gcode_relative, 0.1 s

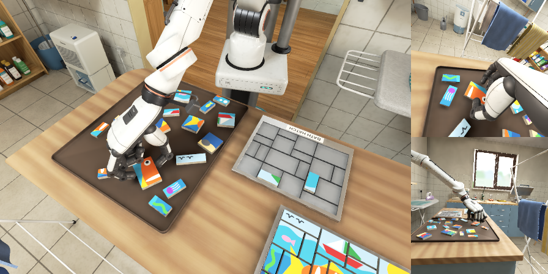R 698 -200 23, 13 11 -98, 66 -75 0, 30, tips 22 31 157, 23 103 159, 9 62 105, -14 57 94, -30 56 84. Base. Camera 951 10 526, -61 -13 -78, -20 98 0

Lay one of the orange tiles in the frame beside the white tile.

G91 G1 X0.0 Y-0.1 Z-2.0 A0.0 B0.0 C-0.5 S29.8
